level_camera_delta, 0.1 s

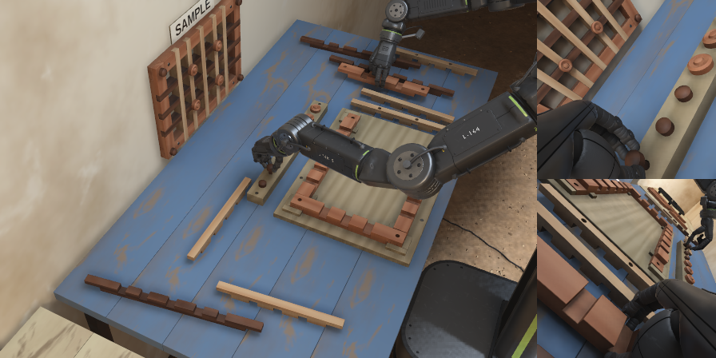R 359 1071 1496, 0 100 0, -45 0 -89, 30, tips 13 17 104, 19 59 105, 6 59 105, -8 34 50, -18 33 45. L 19 1048 1098, 0 100 0, 67 0 -74, 12, tips 12 -26 105, 20 -50 105, 5 -51 105, -8 -34 51, -18 -33 46. Base. Camera 1102, 1 71 71, 100 -1 0

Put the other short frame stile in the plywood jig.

R501455493500500500485t501511498i499494499m500494498r500500499l500501499 L521464488500504500488t502486496i499506498m500506497r500500499l500500498 B500500500
